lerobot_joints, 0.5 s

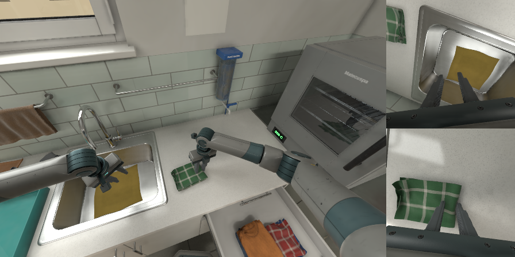R joints 54 16 -79 87 59 -85 40, 560 -9 924, -3 7 -100, 46 -88 -7, 32. L joints 29 69 -56 135 43 -79 -67, 449 355 1030, 32 1 -95, -73 65 -24, 39. Torso joints 942. Base. Head 3 45. Camera 136 6 1669, 70 4 -71, 5 -100 0
{"right_j1.pos": 54.2, "right_j2.pos": 16.2, "right_j3.pos": -79.3, "right_j4.pos": 86.8, "right_j5.pos": 58.9, "right_j6.pos": -84.7, "right_j7.pos": 40.1, "right_grip.pos": 25, "left_j1.pos": 29.5, "left_j2.pos": 69.0, "left_j3.pos": -55.5, "left_j4.pos": 135.5, "left_j5.pos": 42.9, "left_j6.pos": -78.8, "left_j7.pos": -67.0, "left_grip.pos": 31, "t1.pos": 941.6, "forward.pos": 0.0, "left.pos": 0.0, "turn_left.pos": 0.0, "pan.pos": 3.1, "tilt.pos": 44.9}

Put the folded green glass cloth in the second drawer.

{"right_j1.pos": 53.8, "right_j2.pos": 15.1, "right_j3.pos": -79.5, "right_j4.pos": 86.9, "right_j5.pos": 58.5, "right_j6.pos": -84.8, "right_j7.pos": 40.9, "right_grip.pos": 8, "left_j1.pos": 29.5, "left_j2.pos": 69.0, "left_j3.pos": -55.5, "left_j4.pos": 135.5, "left_j5.pos": 42.9, "left_j6.pos": -78.9, "left_j7.pos": -67.0, "left_grip.pos": 31, "t1.pos": 941.4, "forward.pos": 0.0, "left.pos": 0.0, "turn_left.pos": 0.0, "pan.pos": 3.1, "tilt.pos": 44.9}
